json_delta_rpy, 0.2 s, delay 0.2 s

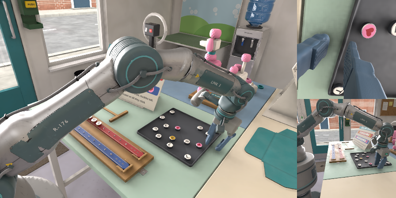R 669 -249 844, 0 17 -98, 0 98 17, 28. Base. Camera 44 -446 1370, 66 56 -50, 66 -75 4

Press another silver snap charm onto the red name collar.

{"arm": {"position": {"x": 0.1, "y": -5.2, "z": 0.0}}}
